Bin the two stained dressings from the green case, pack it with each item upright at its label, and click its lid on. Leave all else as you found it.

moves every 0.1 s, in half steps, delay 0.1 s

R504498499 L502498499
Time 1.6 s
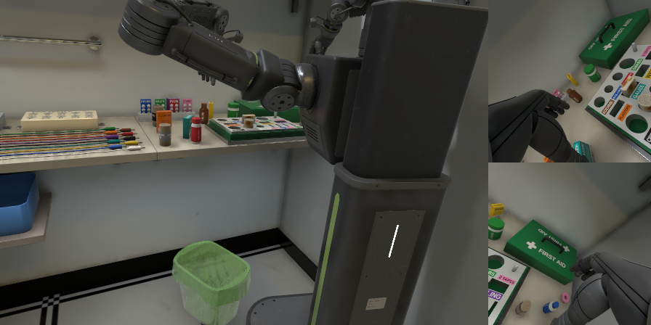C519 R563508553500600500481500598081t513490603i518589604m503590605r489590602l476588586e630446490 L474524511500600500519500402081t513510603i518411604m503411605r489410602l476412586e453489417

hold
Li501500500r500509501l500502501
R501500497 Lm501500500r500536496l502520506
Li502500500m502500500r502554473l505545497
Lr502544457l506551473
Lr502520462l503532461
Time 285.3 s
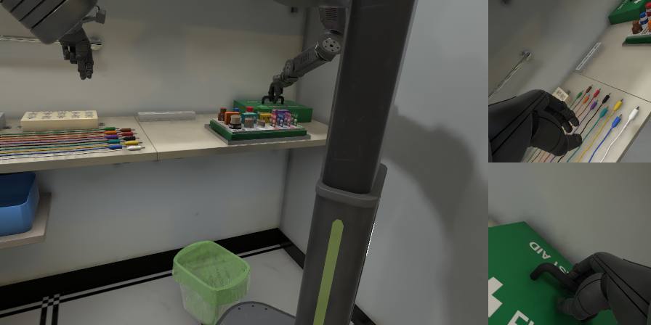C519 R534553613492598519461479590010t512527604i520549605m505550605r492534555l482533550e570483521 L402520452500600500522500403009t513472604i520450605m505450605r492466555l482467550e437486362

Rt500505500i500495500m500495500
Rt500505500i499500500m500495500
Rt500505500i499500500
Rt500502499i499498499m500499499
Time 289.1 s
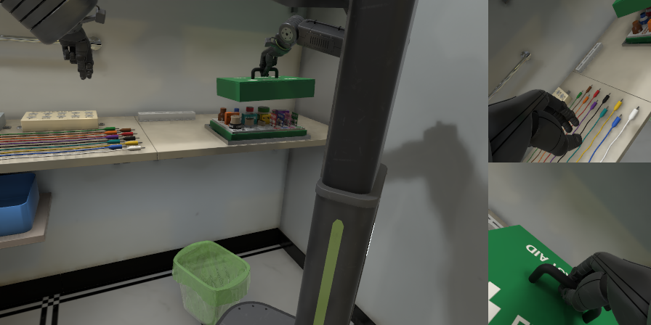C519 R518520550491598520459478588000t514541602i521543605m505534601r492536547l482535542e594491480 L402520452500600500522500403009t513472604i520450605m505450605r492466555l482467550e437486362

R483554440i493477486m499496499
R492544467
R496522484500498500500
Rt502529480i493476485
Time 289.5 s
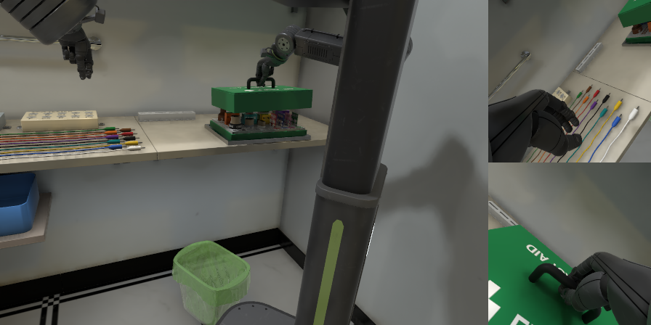C519 R515528541491598519458479588000t514541602i520543605m505534601r492536547l482535542e591494469 L402520452500600500522500403009t513472604i520450605m505450605r492466555l482467550e437486362

hold
hold
R504498500501500504500
R505500502505500507500
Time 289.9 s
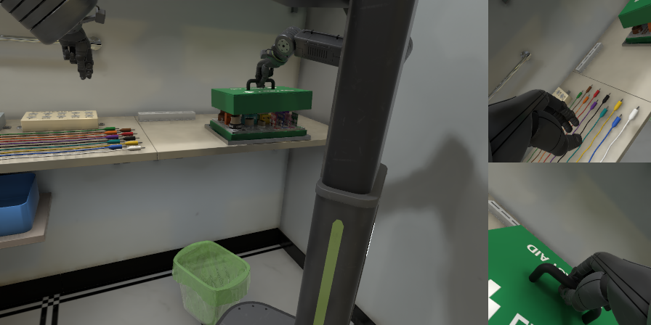C519 R515529540491598519457478588000t514541602i520543605m505534601r492536547l482535542e591494468 L402520452500600500522500403009t513472604i520450605m505450605r492466555l482467550e437486362

R505508502505500509500
R504516500505500509500t501529481m499497499
R502526499
R501532497e497504493
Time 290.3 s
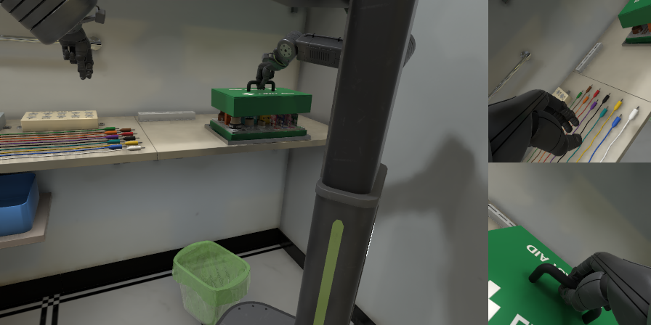C519 R515531541486597522459474587000t514541602i520543605m505534601r492536547l482535542e592494466 L402520452500600500522500403009t513472604i520450605m505450605r492466555l482467550e437486362

R501534497
R501534497
R501534497
R501530497m499498500e496502501
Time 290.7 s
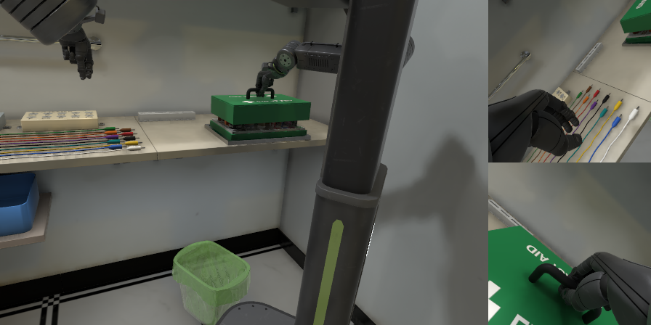C519 R515538541486596523459473587000t514541602i520543605m505534601r492536547l482535542e591495464 L402520452500600500522500403009t513472604i520450605m505450605r492466555l482467550e437486362

R501520497e502498506
Re502498506
Ri493476485m500498499
hold
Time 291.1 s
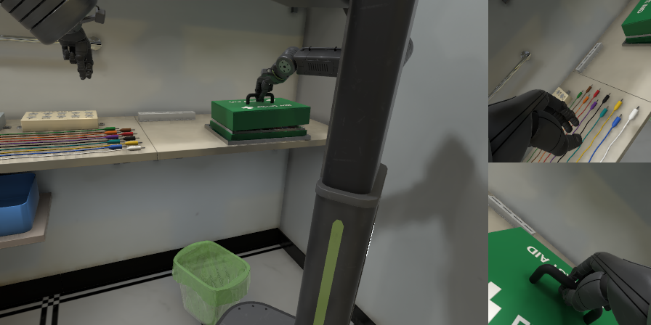C519 R515541541486596522459474587000t513541602i520542605m504533601r492536547l482535542e590495464 L402520452500600500522500403009t513472604i520450605m505450605r492466555l482467550e437486362

hold
R501498497501498502500
R501500497500498506500
R501504497499500509500
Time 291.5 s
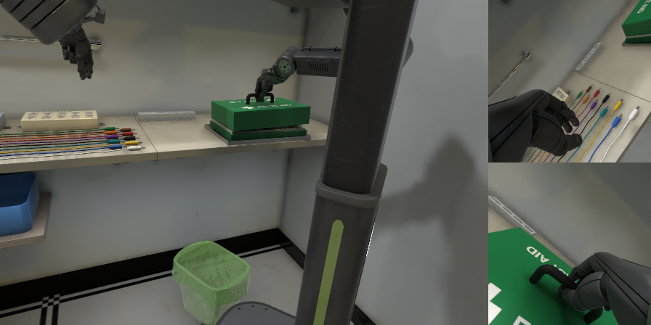C519 R515541541485596523458473587000t513541601i520542605m504534600r492536547l482535542e590495464 L402520452500600500522500403009t513472604i520450605m505450605r492466555l482467550e437486362

R502508499
R501510497t502527482i492475484m500498500
R501510497
R499510498
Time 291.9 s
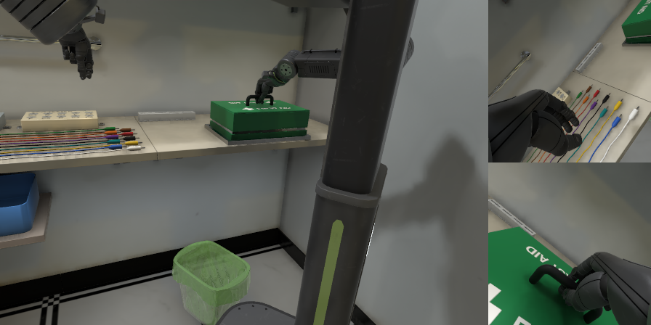C519 R515543541482596522460472587000t513541601i520542605m504534600r492536547l482535542e590495464 L402520452500600500522500403009t513472604i520450605m505450605r492466555l482467550e437486362

R502512499m500499501
R502516499
R502520499e500500506
R504522499e504500509
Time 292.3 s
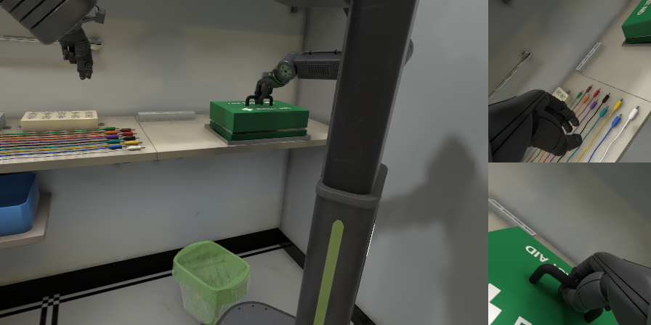C519 R515544541481596523460471587000t513542601i520542605m504533600r492536547l482535542e589496463 L402520451500600500522500403009t513472604i520450605m505450605r492466555l482467550e437486362

R504526499t505529479i494482490m499491493e504498511
R504532499e500502506
R504536499t505529480
R501500504500500500500
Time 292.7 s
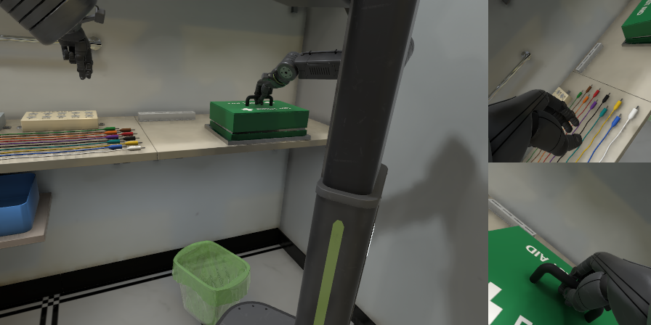C519 R515544541482595524459471586000t513543600i520542605m504533599r492537547l482535542e591495465 L402520451500600500522500403009t513472604i520450605m505450605r492466555l482467550e437486362

R503500501498500501500
hold
hold
hold
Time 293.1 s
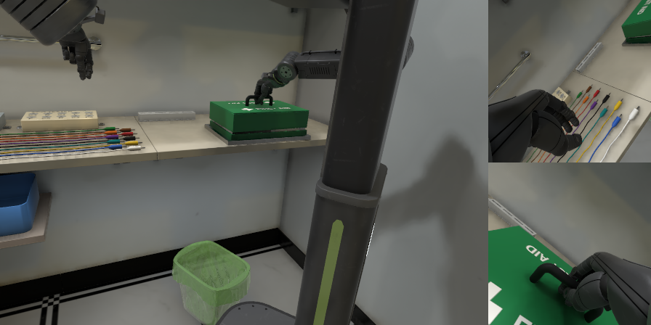C519 R515544541482596523459471587000t513543601i520543605m504533599r492536547l482535542e591495466 L402520452500600500522500403009t513472604i520450605m505450605r492466555l482467550e437486362

hold
R504500499497500499500
R504490499
R504482499
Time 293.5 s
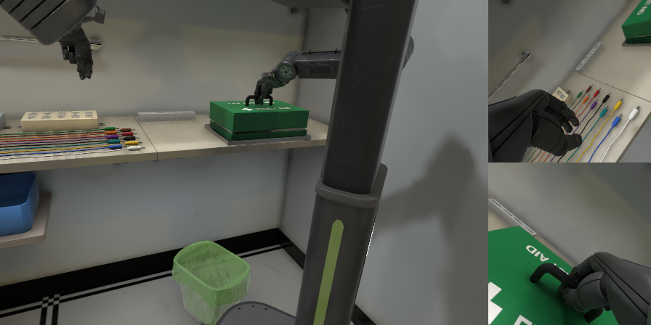C519 R515544541482596522459472587000t513543601i520543605m504533599r492536547l482535542e591495466 L402520452500600500522500403009t513472604i520450605m505450605r492466555l482467550e437486362

R501480497
hold
hold
hold
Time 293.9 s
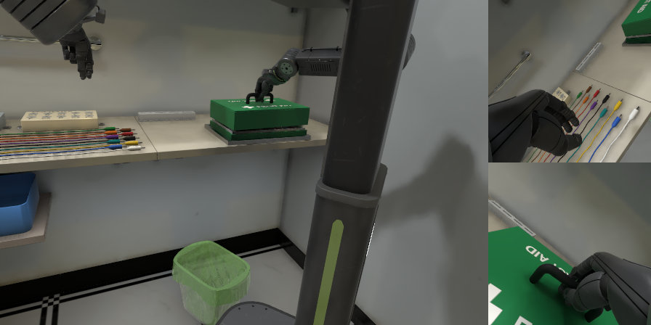C519 R515542541482596522459472587000t513543601i520543605m504533599r492536547l482535542e592494466 L402520452500600500522500403009t513472604i520450605m505450605r492466555l482467550e437486362

hold
hold
R504500499499504503500
R504504499499508503500
R502508499499508503500
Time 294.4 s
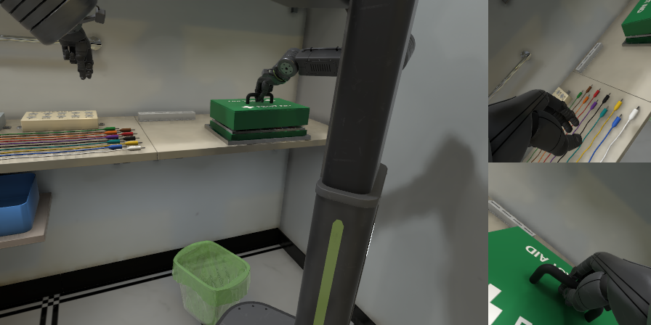C519 R515542541482596522460472588000t513543601i520543605m504533599r492536547l482535542e592494466 L402520452500600500522500403009t513472604i520450605m505450605r492466555l482467550e437486362

R501510497
R501510497
R502510499
R502510499
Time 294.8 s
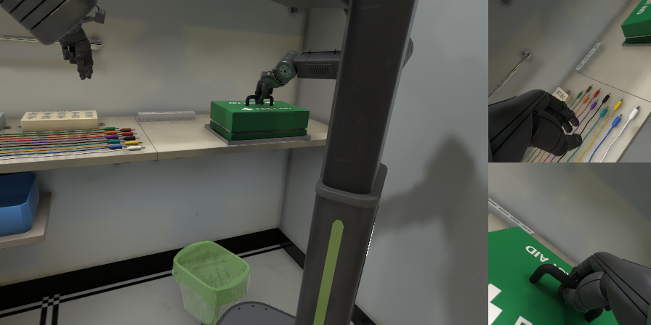C519 R515544541482596522463472589000t513543601i520543605m504533599r492536547l482535542e590495464 L402520452500600500522500403009t513472604i520450605m505450605r492466555l482467550e437486362

R501510497
R501510497
R501512497e500500504
R501516497e502498510
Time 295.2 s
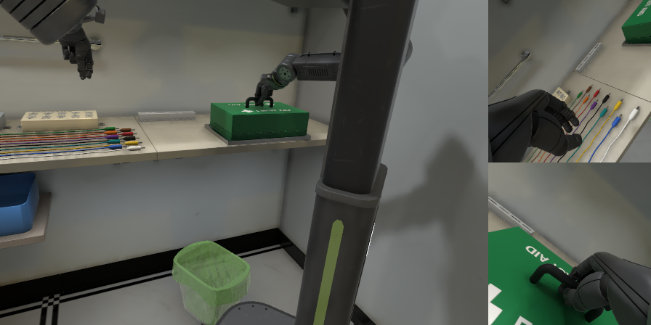C519 R515545541481596523463472589000t513543601i520543605m504533599r492536547l482535542e589496464 L402520452500600500522500403009t513472604i520450605m505450605r492466555l482467550e437486362

R501520497e502498510
R502526499e500502504
R502530499e496504500
R502534499e492508497
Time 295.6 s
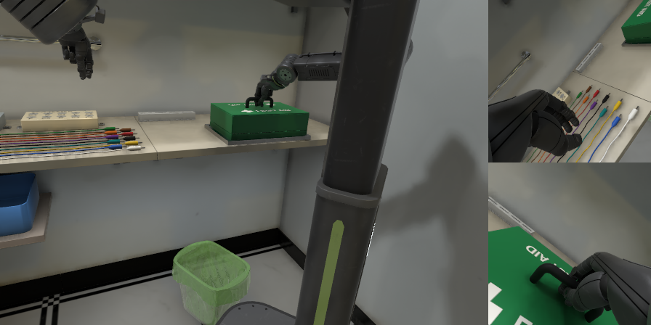C519 R515546541482595523463471588000t513543601i520543605m504533599r492537547l482535542e590495466 L403520451500600500522500403009t513472604i520450605m505450605r492466555l482467550e437486362

R502536499e492508495
R501500502498500501500e502500499
Re502498499
hold
